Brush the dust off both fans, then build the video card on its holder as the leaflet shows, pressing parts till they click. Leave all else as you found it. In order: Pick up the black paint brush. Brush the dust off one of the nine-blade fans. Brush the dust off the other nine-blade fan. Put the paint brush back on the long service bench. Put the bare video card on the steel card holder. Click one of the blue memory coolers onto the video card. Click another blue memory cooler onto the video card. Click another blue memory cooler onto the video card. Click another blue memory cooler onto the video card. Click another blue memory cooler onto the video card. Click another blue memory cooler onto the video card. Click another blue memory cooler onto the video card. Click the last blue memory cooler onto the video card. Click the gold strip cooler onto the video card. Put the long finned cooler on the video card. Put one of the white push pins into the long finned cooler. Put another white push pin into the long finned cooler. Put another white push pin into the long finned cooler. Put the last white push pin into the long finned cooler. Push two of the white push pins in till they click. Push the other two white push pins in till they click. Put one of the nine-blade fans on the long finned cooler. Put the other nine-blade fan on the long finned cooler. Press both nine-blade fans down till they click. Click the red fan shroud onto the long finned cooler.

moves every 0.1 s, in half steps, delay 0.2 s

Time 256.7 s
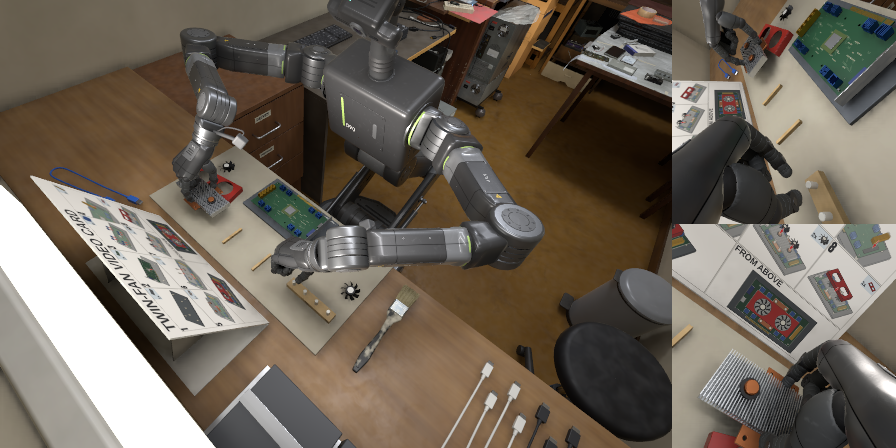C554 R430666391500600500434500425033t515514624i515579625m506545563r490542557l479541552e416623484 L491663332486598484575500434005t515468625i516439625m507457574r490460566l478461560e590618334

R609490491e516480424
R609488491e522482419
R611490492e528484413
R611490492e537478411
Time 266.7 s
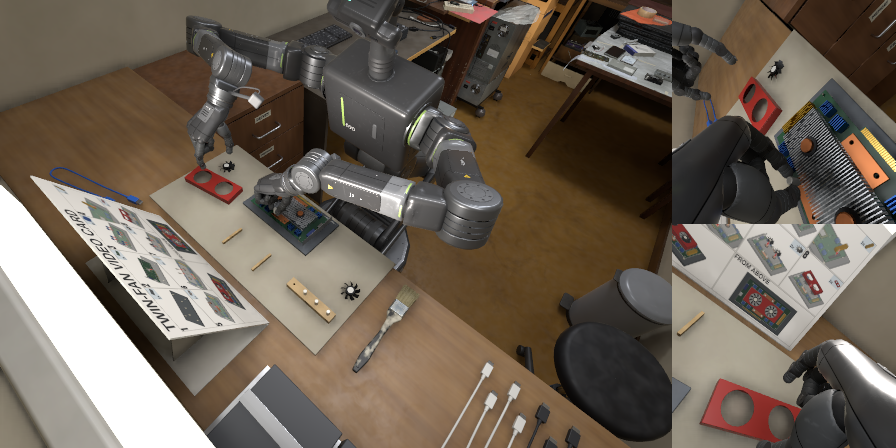C554 R436652408501600499434500425044t515506624i515587625m506544574r490540566l479539560e417619496 L475667381487598484576500435001t515464624i517440625m507456567r490459560l478460555e568607337

L512458478m500500502l500501504
L524468450m500500502r500500502l500500502e543504493
L533478422t500501500m500500502l500500502e557512490
L541490404m500500502r500500502
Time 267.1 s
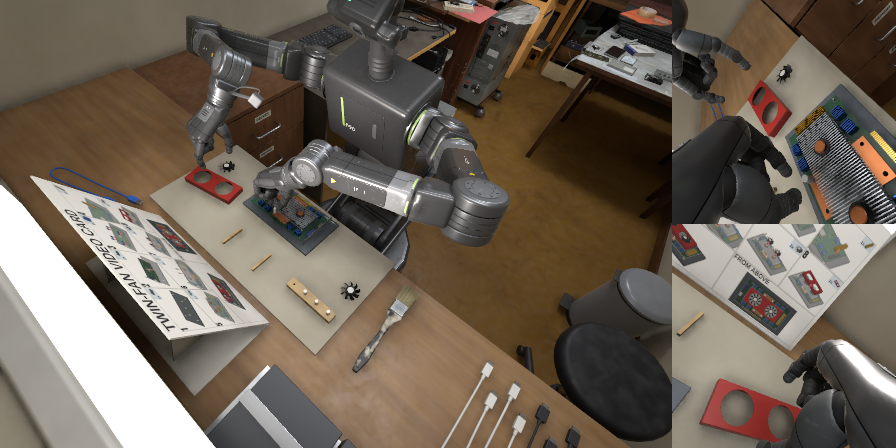C554 R436652408501600499434500425044t515506624i515587625m506544574r490540566l479539560e417619496 L476660379486598484576500435005t515467624i516438625m507456569r490459562l479461557e570606337

L544496401m499500502r500500502
L544500401m499500502
L544500401m500500502r500501501e550524497
L544500401m500500502r500501501
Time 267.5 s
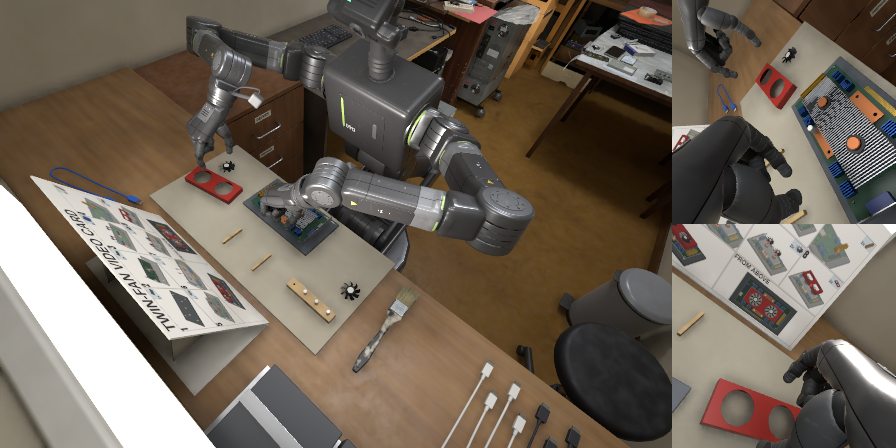C554 R436652408501600499434500425044t515506624i515587625m506544574r490540566l479539560e417620496 L483658361486598485576500435005t515468624i516439625m507456571r490459564l479461559e582610335

L544500401
L542508405
L538514409
L527520436e510514499
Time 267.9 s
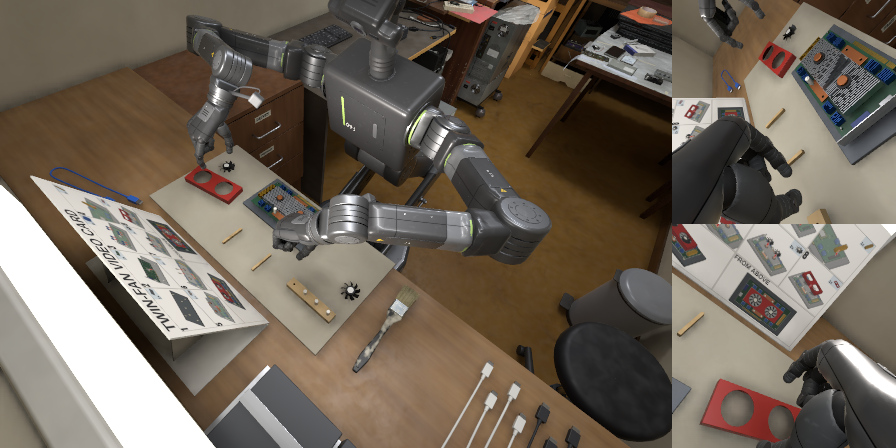C554 R436652408500600499434500425044t515506624i515587625m506544574r490540566l479539560e417619496 L491658344486598485576500435005t515468624i516439625m506457574r490460566l479461559e592615334

L517524462e504510499
L508516485e503502500
Le500502500
hold
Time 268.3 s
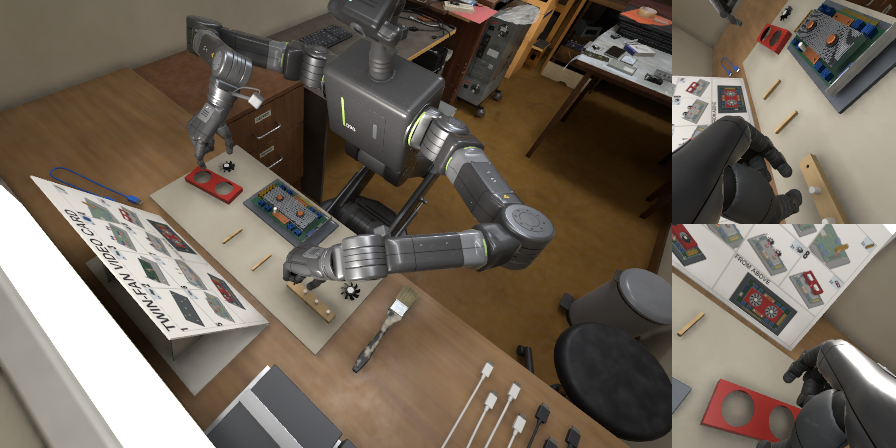C554 R436652408501600500434500425044t515506624i515587625m506544574r490540566l479539560e417620496 L498661328486598485576500435005t515468624i516439625m506457574r490460566l479461559e595619334

hold
hold
hold
hold
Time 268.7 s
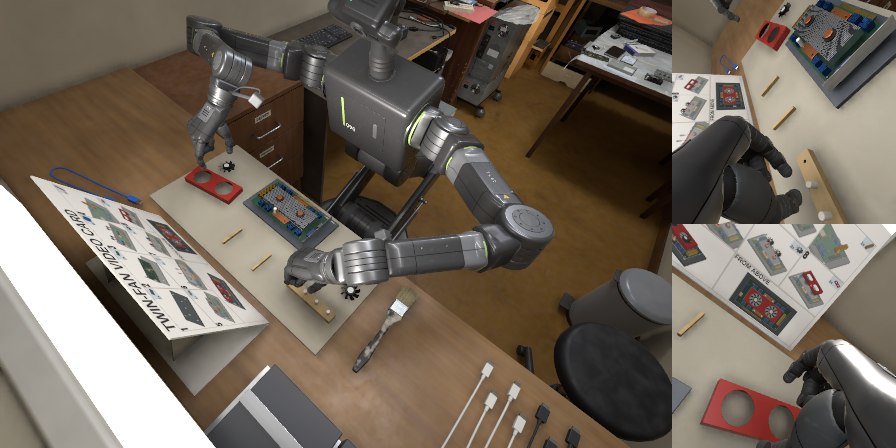C554 R436652408500600499434500425044t515506624i515587625m506544574r490540566l479539560e417619496 L498663327487598485576500435005t515468624i516439625m506457574r490460566l479461559e595619334

L498496504
hold
L500498503
hold
hold
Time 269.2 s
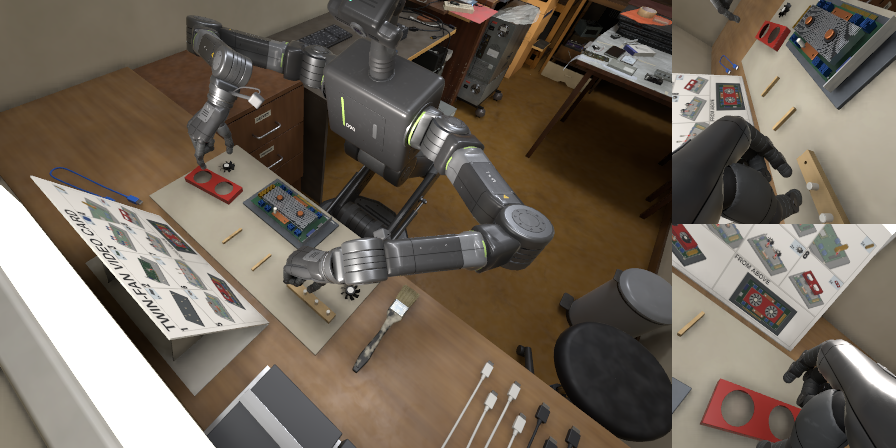C554 R436652408501600499434500425044t515506624i515587625m506544574r490540566l479539560e417619496 L498663327487598485576500435005t515468624i516439625m506457574r490460566l479461559e595619334

L501516501
L501532501499502501500
L501544501
L501540501t500499500i500501500
L501526501t500496500i500504500
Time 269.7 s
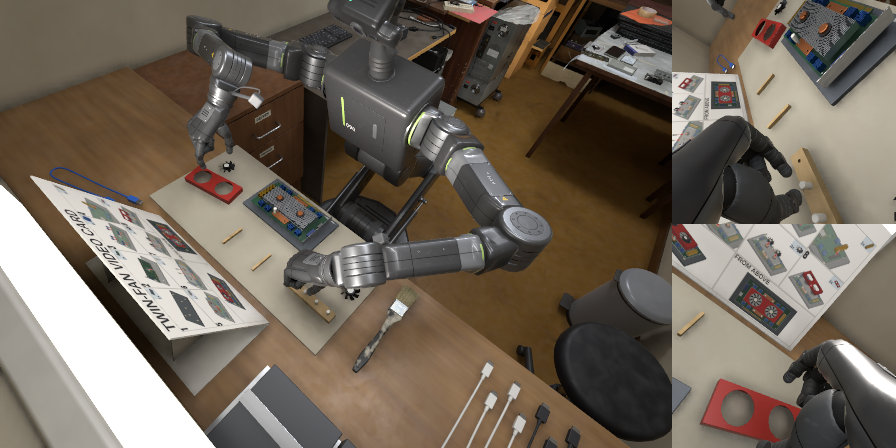C554 R436652408501600499434500425044t515506624i515587625m506544574r490540566l479539560e417619496 L498667327486598484575500434005t515468624i516439625m506457574r490460566l479461559e595621334

L501510501
Li500504500
L501500501t499497500i500504500
Lt500497500i501504500
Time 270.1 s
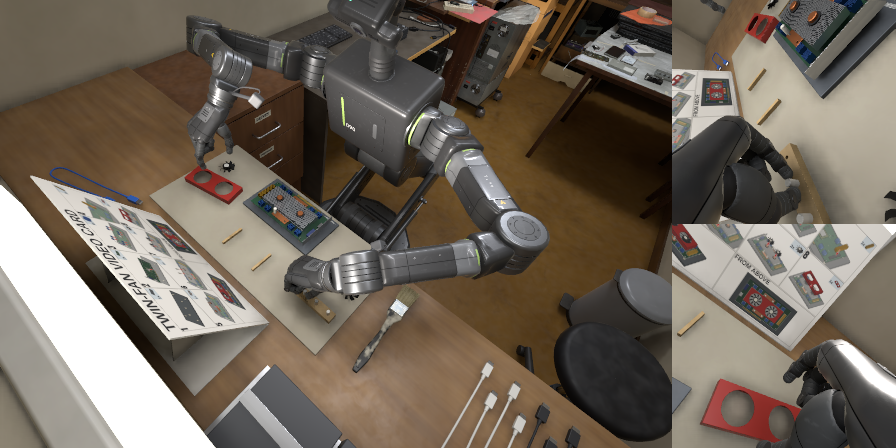C554 R436652408501600499434500425044t515506624i515587625m506544574r490540566l479539560e417619496 L498672327486598484575500434001t515465624i516442625m506457574r490460566l479461559e595623334

L501498501t500501500i500501500
Lt501498499i501503499m500500499r500500499l500499499
Lm500500497r500500497l500499498
L501494501t500495499i500504499
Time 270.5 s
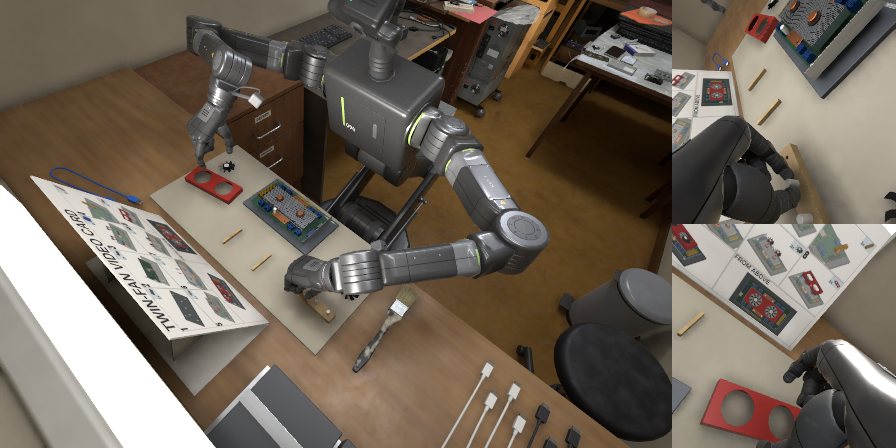C554 R436652408501600499434500425044t515506624i515587625m506544574r490540566l479539560e417619496 L498672327486598484575500434000t515465624i516443626m506457574r490460566l479461559e596623334

L501486501i500504499m500500497l500500498
L501476501m500500498r500499498
L500472503
L498466513l501500499e496480501
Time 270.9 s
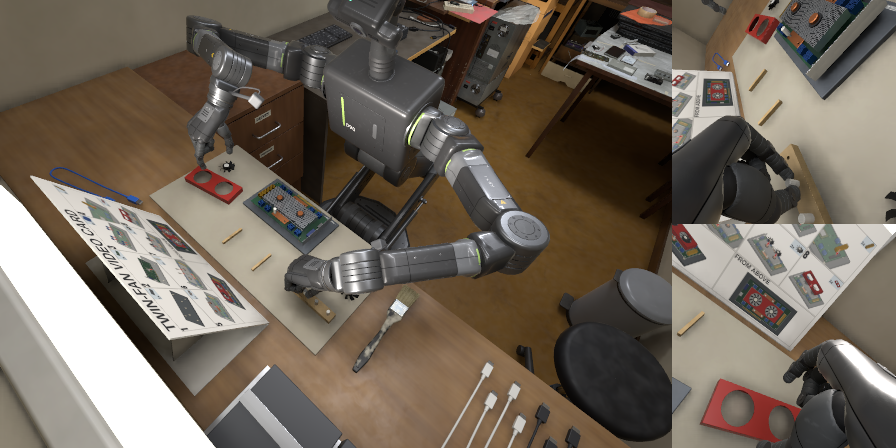C554 R436652408501600500434500425044t515506624i515587625m506544574r490540566l479539560e417619496 L498671327486598484575500434000t515464624i516444626m506456571r490460563l478460557e596623334

L492460529
L481464562
L472474590
L467482608e473474501
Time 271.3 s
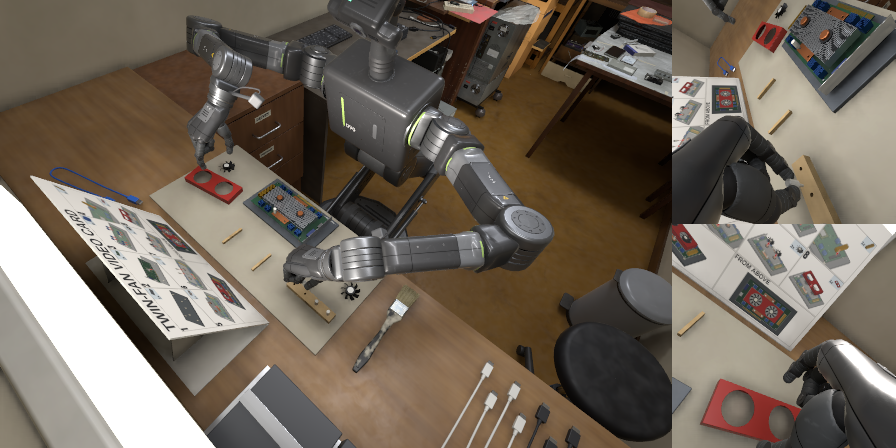C554 R436652408501600500434500425044t515506624i515587625m506544574r490540566l479539560e417619496 L497665329486598484575500434000t515464624i516444626m506456570r491459562l479460556e595620334

L465488612
L465492612
L465496612
L466498609e442466505
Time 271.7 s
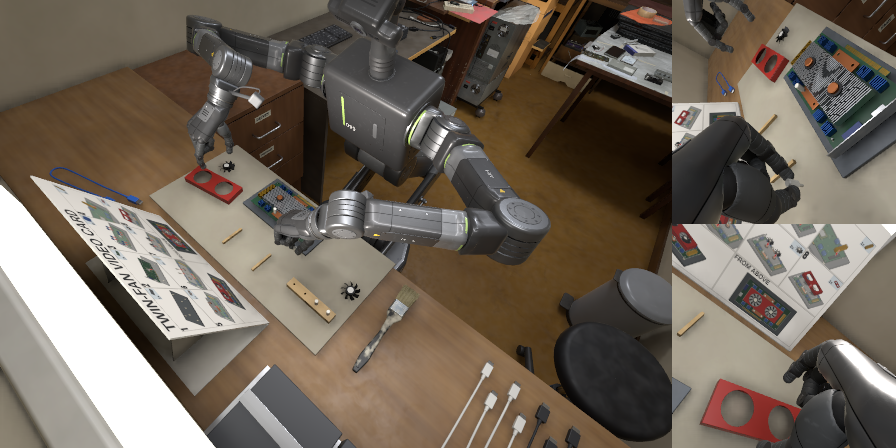C554 R436652408500600499434500425044t515506624i515587625m506544574r490540566l479539560e417619496 L490661352486598484575500434000t515464624i516444626m506456570r491459562l479460556e591615334

L469506604
L478516576
L489522544
L498518518
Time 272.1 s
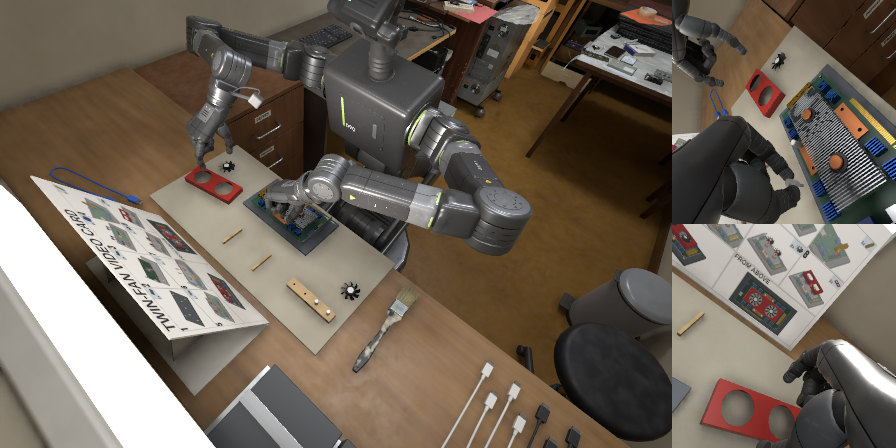C554 R436652408501600500434500425044t515506624i515587625m506544574r490540566l479539560e417620496 L483662371486598484575500434000t515464624i516444626m506456570r491459562l479460556e580609335

hold
hold
hold
hold
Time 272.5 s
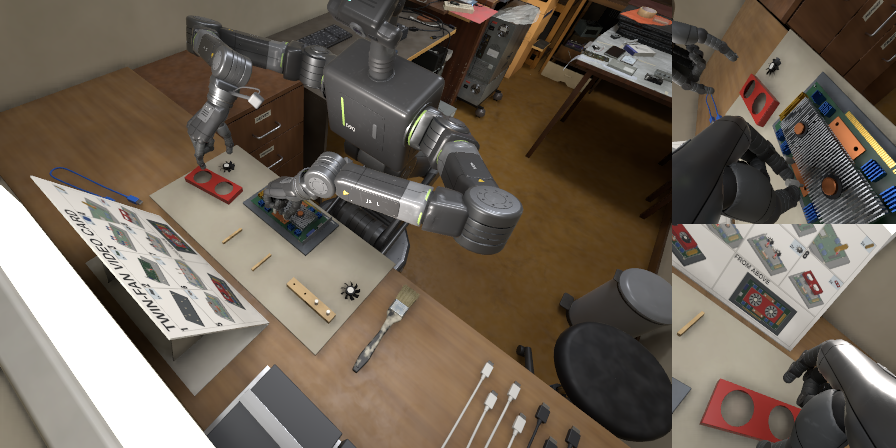C554 R436652408501600499434500425044t515506624i515587625m506544574r490540566l479539560e417619496 L482665376486598484575500434000t515464624i516444626m506456570r491459562l479460556e576609335

hold
hold
hold
L503498500t502496499m500500499
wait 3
L504498499
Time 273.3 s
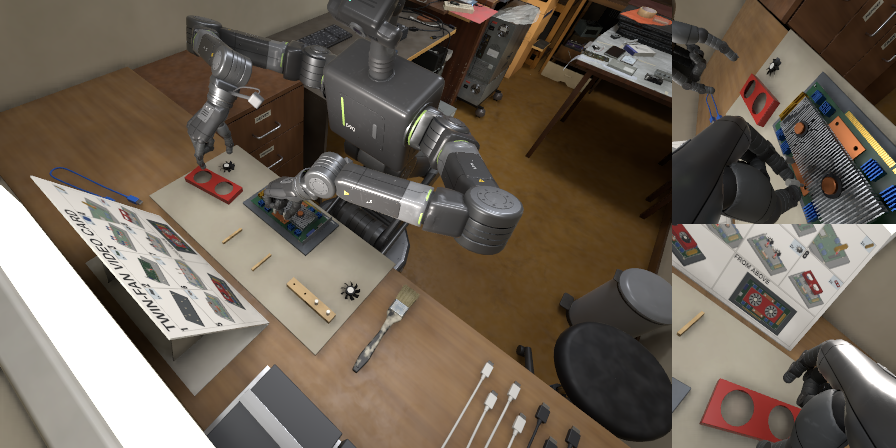C554 R436652408501600499434500425044t515506624i515587625m506544574r490540566l479539560e417619496 L482665376486598484575500434000t516464624i516444626m506456569r491459562l479460556e576609335

L506496497501498499500
L506498497t499496499
L501500499
hold
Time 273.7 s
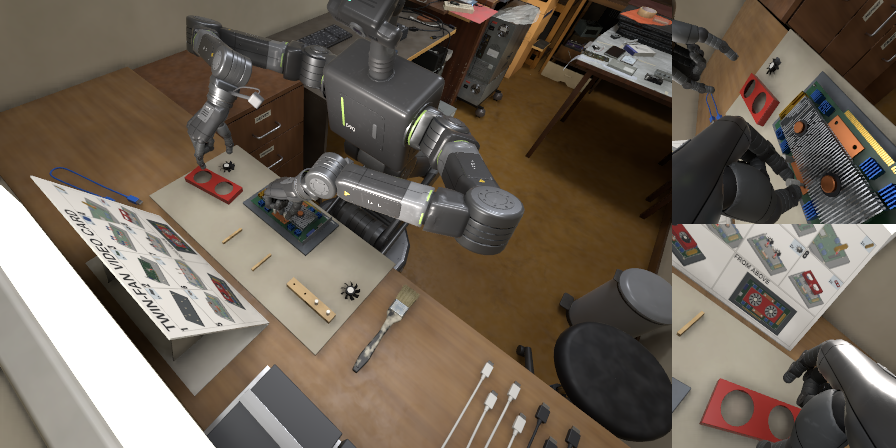C554 R436652408501600499434500425044t515506624i515587625m506544574r490540566l479539560e417619496 L482665376486598484575500434000t516464624i516444626m506456569r491459562l479460556e577609335

L497502500
hold
L497502500
L500502500
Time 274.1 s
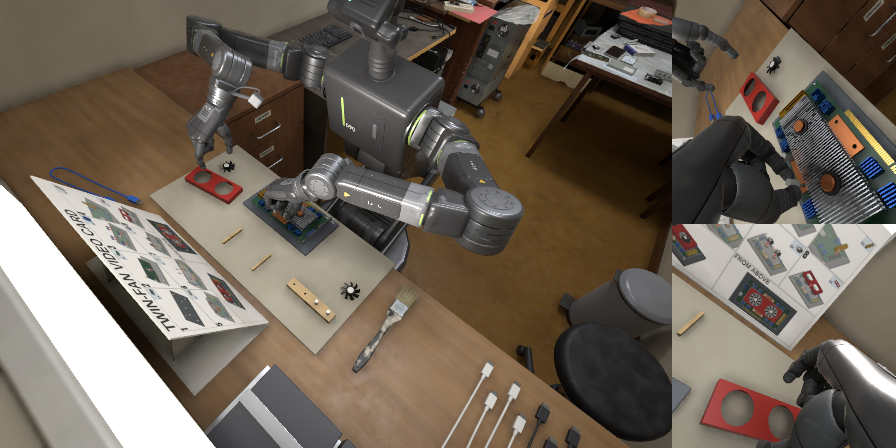C554 R436652408501600499434500425044t515506624i515587625m506544574r490540566l479539560e417619496 L482666376487598485576500435000t516464624i516444626m506456569r491459562l479460556e576609335

L500504500
hold
L504502502
L504502502
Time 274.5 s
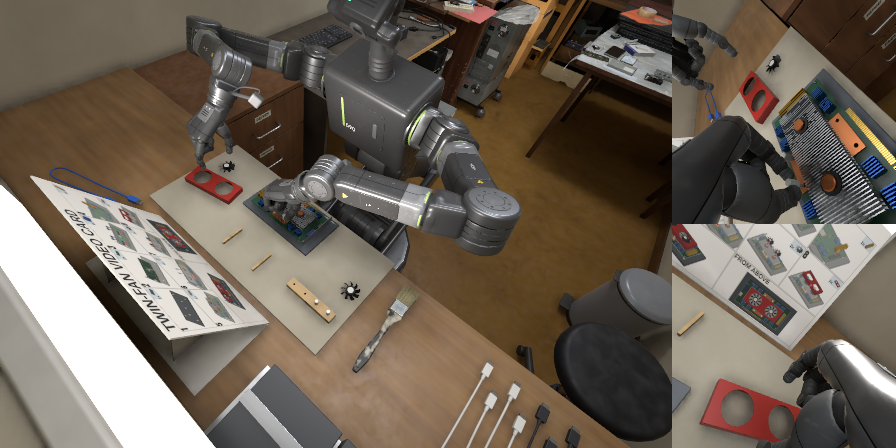C554 R436652408501600499434500425044t515506624i515587625m506544574r490540566l479539560e417619496 L482667375487598485576500435000t516464624i516444626m506456569r491459562l479460556e576610335

hold
hold
hold
Lt501493498i501508497
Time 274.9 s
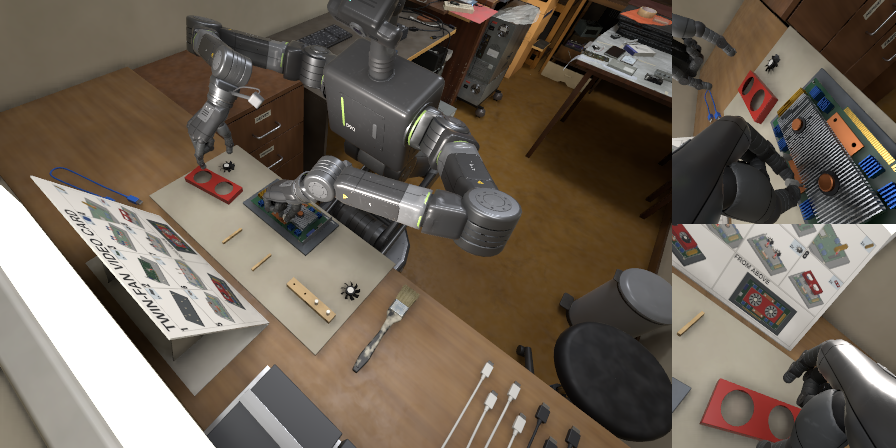C554 R436652408501600499434500425044t515506624i515587625m506544574r490540566l479539560e417619496 L482667375487598485576500435000t515463624i516444626m506456569r491459562l479460556e576610335

L501502501t501489497i502512496m500500497r499499498l500499498
L501506501t501489496r499500497
L503512500m500500497l500500498
L503514500t501489496m500500497r500499497l500499498
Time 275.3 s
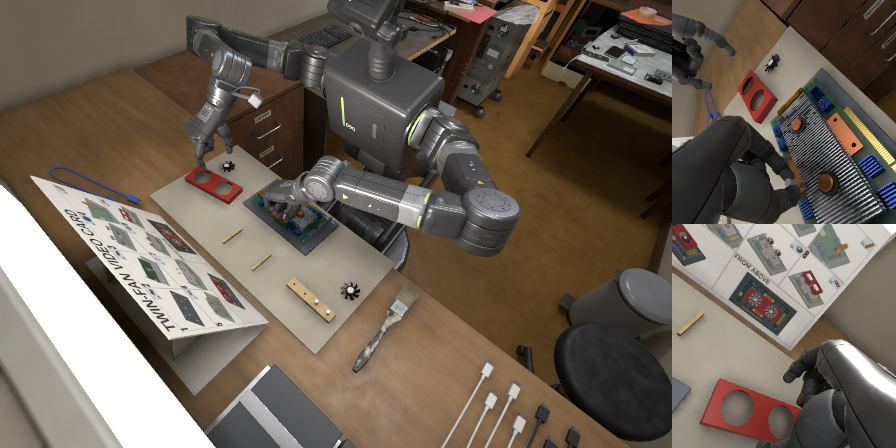C554 R436652408501600499434500425044t515506624i515587625m506544574r490540566l479539560e417619496 L482667375487598485576500435000t515463624i516445625m506456569r490459561l479460556e576610335

L503514500t501492498i501509497m500500498r500499498
L503508500t501498500i501503499m500500501r500499500l500499500
L503502500t501501500i500499500r500501502l500500501
L503496500t501501500
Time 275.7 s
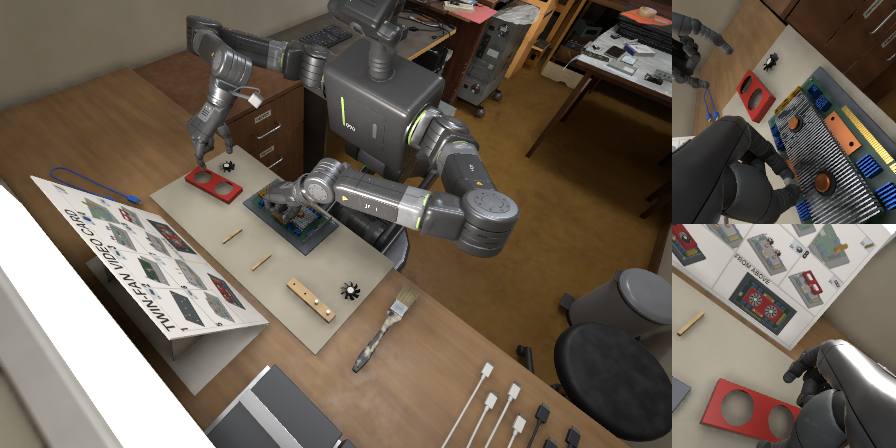C554 R436652408501600499434500425044t515506624i515587625m506544574r490540566l479539560e417619496 L482669376486598485576500435000t515462624i516444626m506456565r490458558l478459553e576611335

L503490500t501502500i500498500e500490503
L501484501t500503500i499498500l501501501
L501478501t500504500i499497500
L501472501t500503500i499496500m500500501
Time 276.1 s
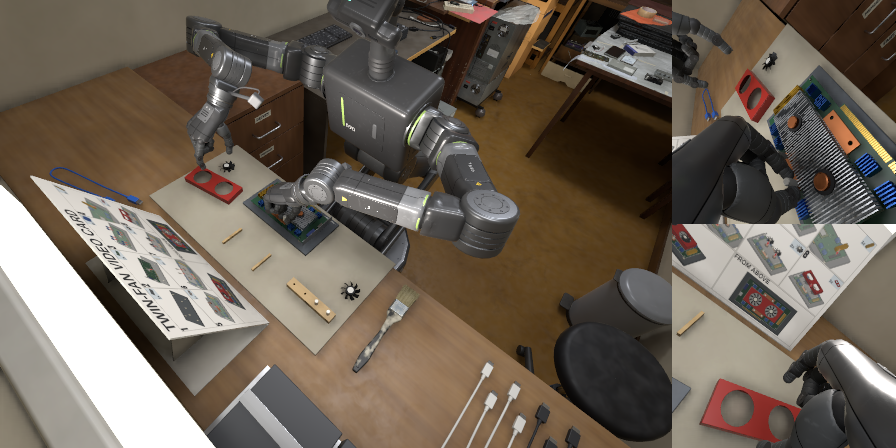C554 R436652408501600500434500425044t515506624i515587625m506544574r490540566l479539560e417620496 L482669375487598485576500435000t515465624i516443626m506456567r490459559l478459554e576610335

L501466499t500501500m500501503r500500502l500500502
L505462490m500502504r500501504
L512460478m500501504r500501504
L524468450m500501503r500500504l500500502
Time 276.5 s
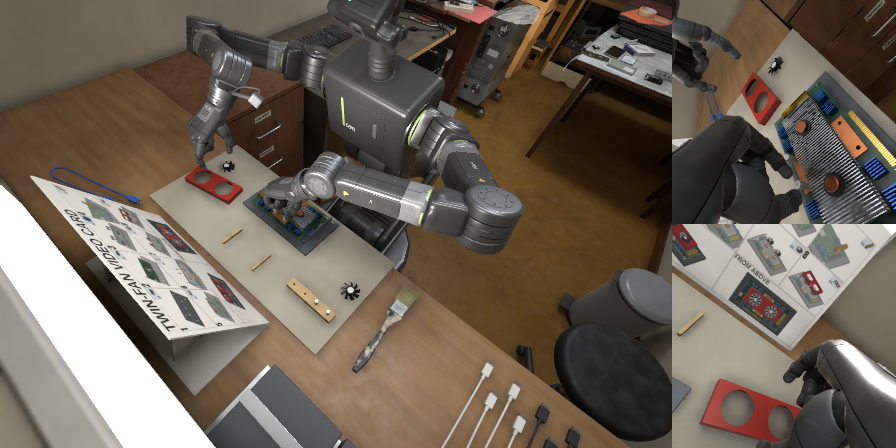C554 R436652408501600499434500425044t515506624i515587625m506544574r490540566l479539560e417619496 L482664375487598485576500435005t515468624i515439626m506456568r490459560l479460555e576608336

L535478423m500500502r500500502e554514496
L542490405m500499502r500500502l500500502e560522496
L544496401e558526498
L545502400e551528499
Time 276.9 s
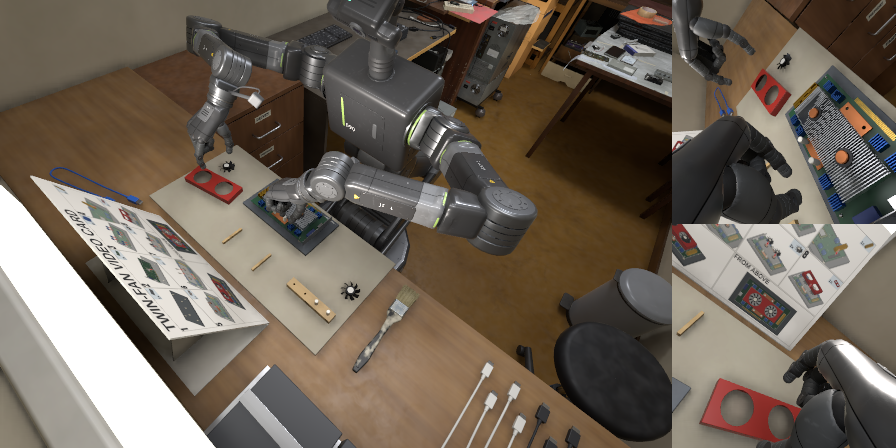C554 R436652408501600499434500425044t515506624i515587625m506544574r490540566l479539560e417620496 L486658366487598485576500435004t515468624i515438626m506458572r490460565l478460557e583609335

L544500401m500500501l501501501
L544502401
L543502402
L543506402
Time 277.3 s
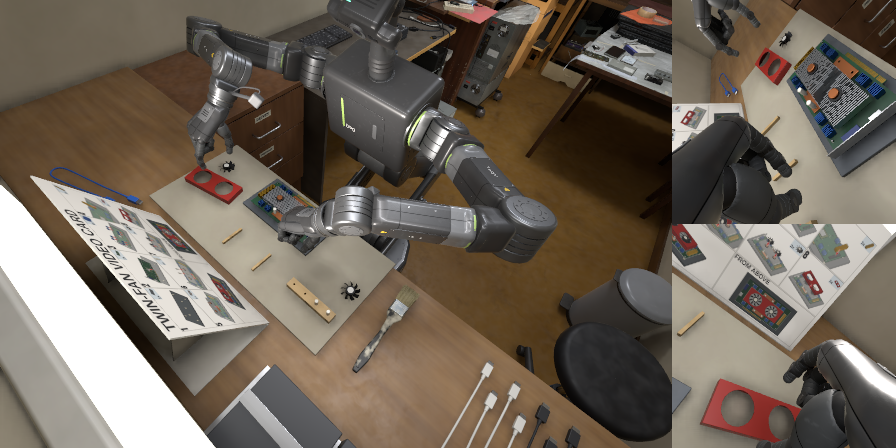C554 R436652408501600499434500425044t515506624i515587625m506544574r490540566l479539560e417620496 L494658346486598485576500435005t515468624i515438626m507457574r490460566l478460559e594614335

L539512411e516512502
L530520436
L518524464
L507518487
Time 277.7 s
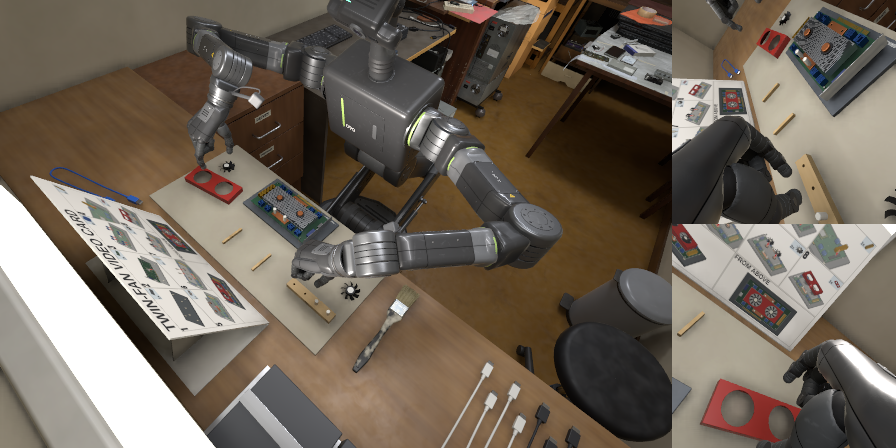C554 R436652408501600499434500425044t515506624i515587625m506544574r490540566l479539560e417620496 L503659326486598485576501435005t515468624i515438626m507457574r490460566l479461559e599619335

L502506496
hold
hold
hold
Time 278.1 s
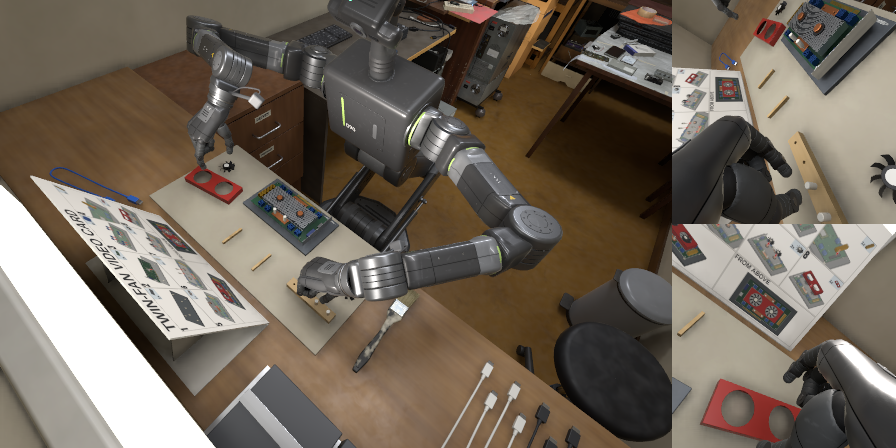C554 R436652408501600500434500425044t515506624i515587625m506544574r490540566l479539560e417619496 L505663321487598485576500435005t515468624i515438626m507457574r490460566l479461559e600620335

hold
L500498503
L498496504
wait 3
L501516501499502501500
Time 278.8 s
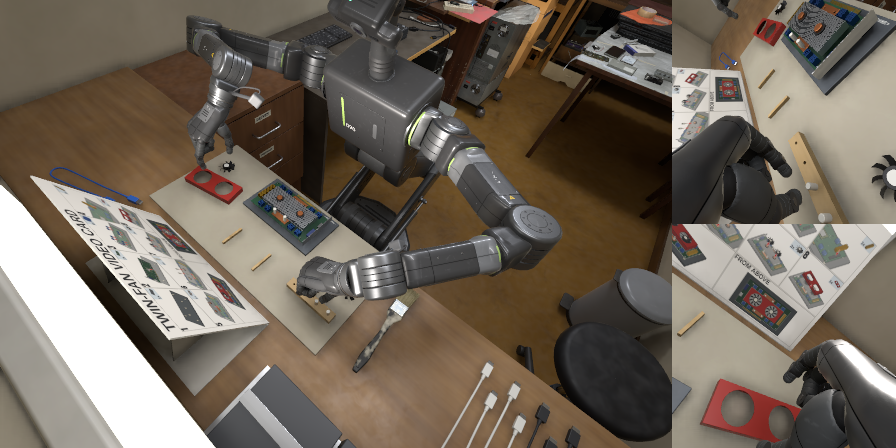C554 R436652408501600499434500425044t515506624i515587625m506544574r490540566l479539560e417619496 L504663321487598485576500435005t515468624i515438626m507457574r490460566l479461559e600620335

L503534503
L503544503
L501538501t500498500i501504500
L501526501t500496500i501506500
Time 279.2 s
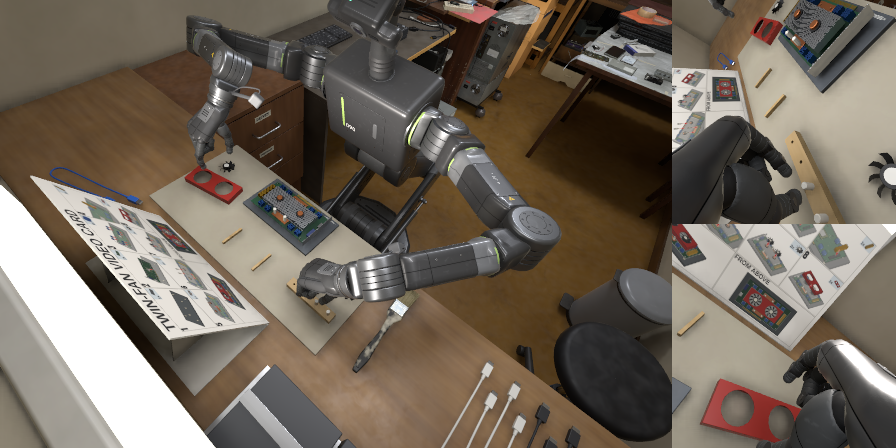C554 R436652408501600499434500425044t515506624i515587625m506544574r490540566l479539560e417619496 L505666321486598484575500434005t515468624i515438626m507457574r490460566l479461559e600622335

Li501506500
L501502501t500496500i501506499
Lt500496500i501507499
Lt500498499i500504498
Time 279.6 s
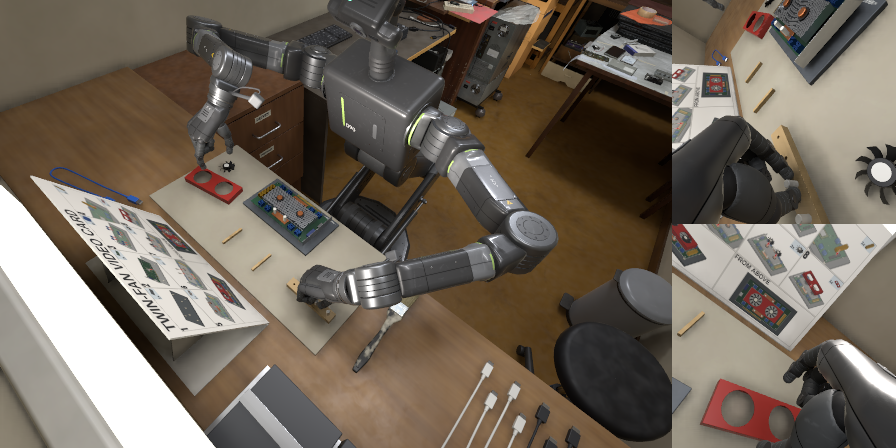C554 R436652408501600500434500425044t515506624i515587625m506544574r490540566l479539560e417619496 L505672321486598484575500434000t515465624i516443626m507457574r490460566l479461559e600624335

Lt500497499i500505499m500500498r500499498l500500499
Lm500500497r500500497l500500498
Li501504499l500500497
L501494501m500500497r500500497
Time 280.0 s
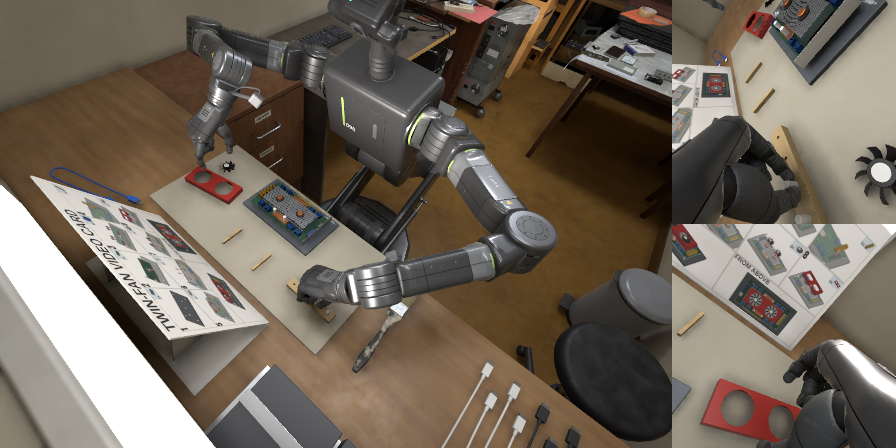C554 R436652408501600499434500425044t515506624i515587625m506544574r490540566l479539560e417619496 L505672321486598484575500434000t515464625i516445626m507457574r490460566l479461559e600624335

L501486501
L501478501
L500470503e494484500
L498458510
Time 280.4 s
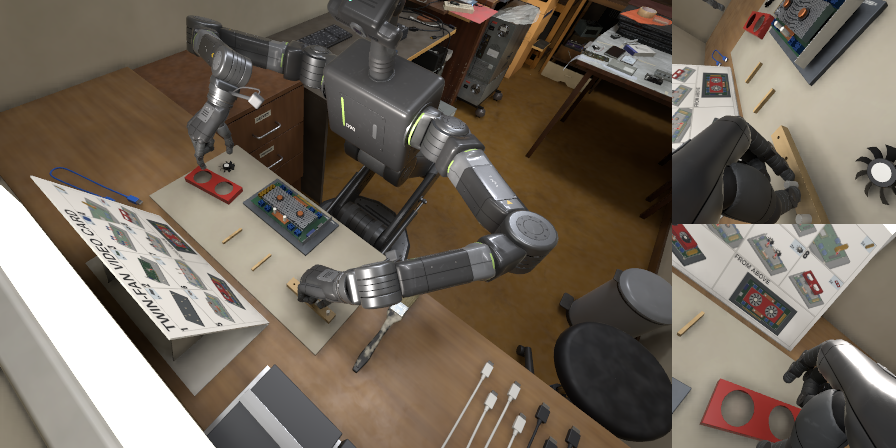C554 R436652408501600500434500425044t515506624i515587625m506544574r490540566l479539560e417620496 L505672321486598484575500434000t515465624i516445626m507457570r490460562l479461556e600624335

L496448523
L490450556
L483460587
L478476608e494476503
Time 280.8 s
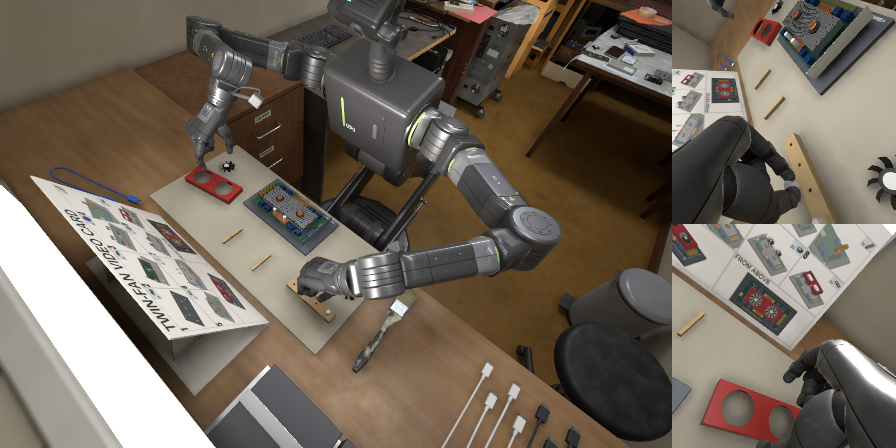C554 R436652408501600500434500425044t515506624i515587625m506544574r490540566l479539560e417620496 L504664323486598484575500434000t515465624i517445626m507457570r490460562l479461556e600621335

L477488615
L477496618
L478500620
L478498617e463472499
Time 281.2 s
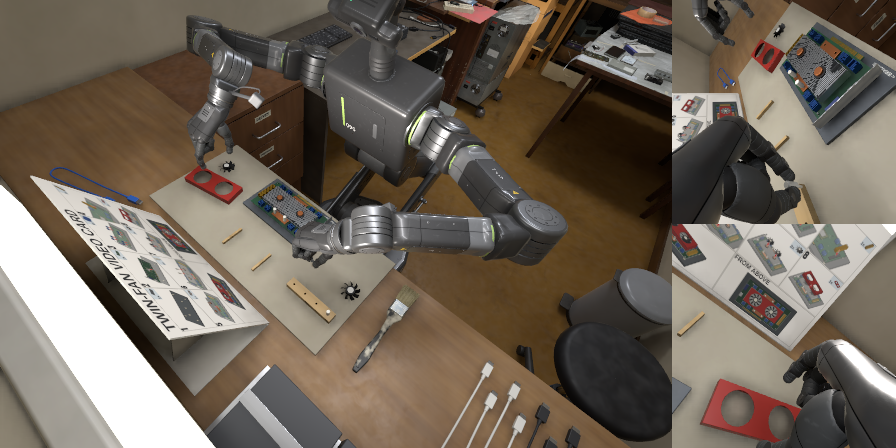C554 R436652408500600499434500425044t515506624i515587625m506544574r490540566l479539560e417619496 L500659342486598484575500434000t515465624i517445626m507457570r490460562l479461556e600616336

L478498617
L478498617500500500500
L478500617t502496499i500503499
L478506614e426458509
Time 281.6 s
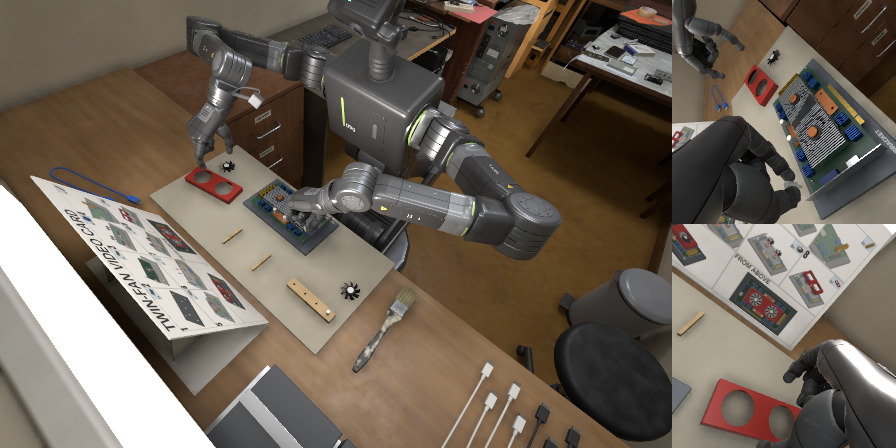C554 R436652408501600500434500425044t515506624i515587625m506544574r490540566l479539560e417620496 L496659363486598484575500434000t515465624i517445626m507457570r490460562l479461556e593611335

L480516607
L486528576
L494532544
L501524518
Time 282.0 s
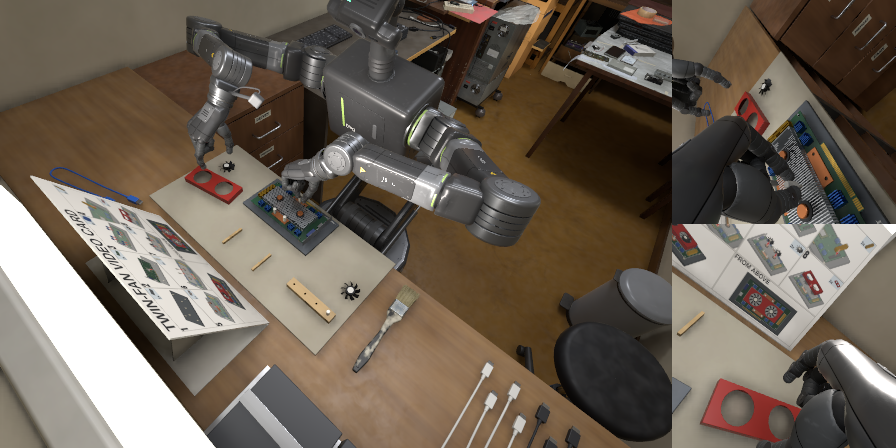C554 R436652408501600499434500425044t515506624i515587625m506544574r490540566l479539560e417620496 L491661389487598483575499434000t516464624i516445626m507457570r490460562l479461556e579603337

hold
hold
hold
Lt499496499
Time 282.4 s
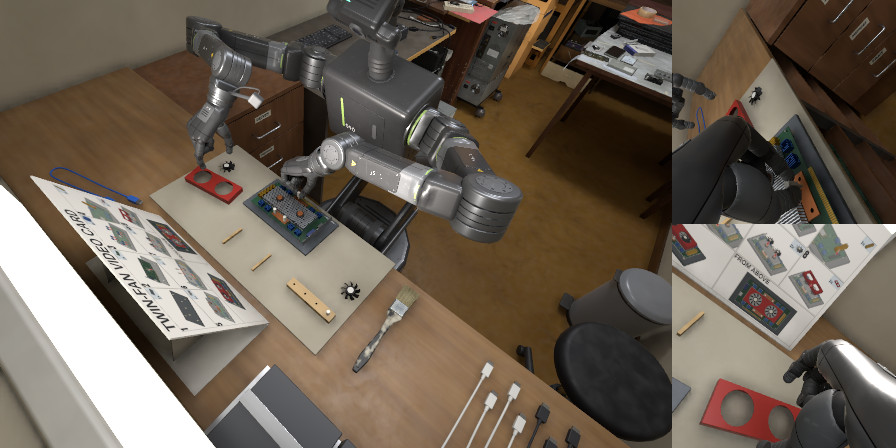C554 R436652408501600499434500425044t515506624i515587625m506544574r490540566l479539560e417620496 L490666395486598484575499434000t516464624i516445626m507457570r490460562l479461556e573603337

hold
L501498499
hold
hold
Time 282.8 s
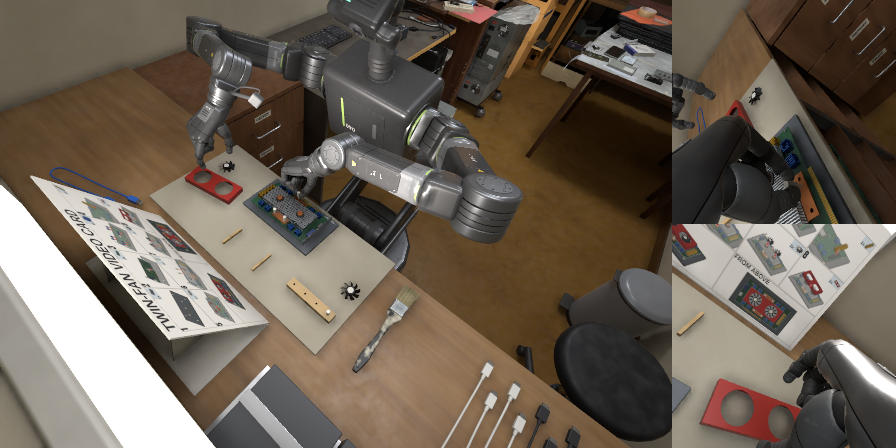C554 R436652408501600499434500425044t515506624i515587625m506544574r490540566l479539560e417620496 L490666395486598484575500434000t515464624i516445626m507457570r490460562l479461556e573603337

L503500500
hold
L503498500
L501498501
L496496507
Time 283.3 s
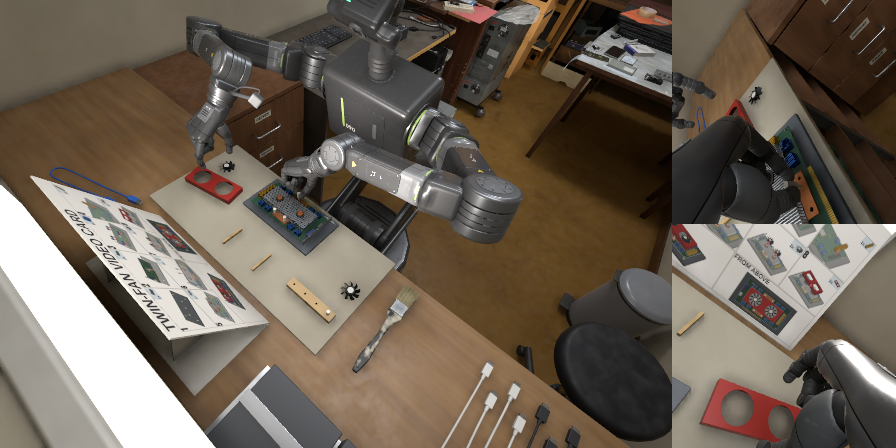C554 R436652408501600499434500425044t515506624i515587625m506544574r490540566l479539560e417620496 L490666394486598484575500434000t515464624i516444626m507457570r490460562l479461556e573603337

L490496512
L491498511501498501500
L497500506
L500502500
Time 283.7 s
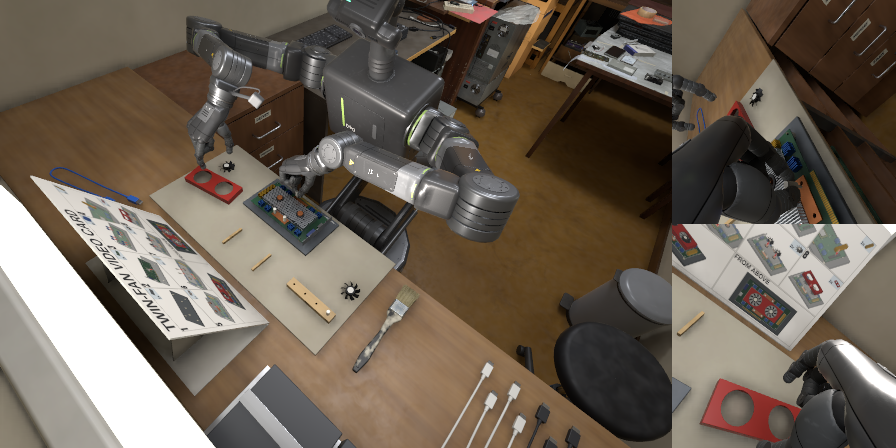C554 R436652408501600499434500425044t515506624i515587625m506544574r490540566l479539560e417620496 L489665395486598484575500434000t515464624i516444626m507457570r490460562l479461556e572603338

L500502500
L497502500
hold
L497502500
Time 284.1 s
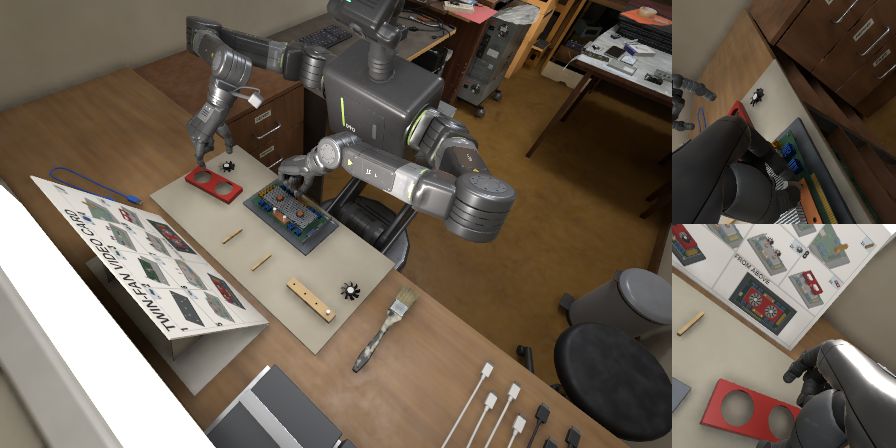C554 R436652408501600499434500425044t515506624i515587625m506544574r490540566l479539560e417620496 L488666396486598484576500435000t515464624i516444626m507457570r490460562l479461556e571603338

hold
L501504501
L504504502
hold
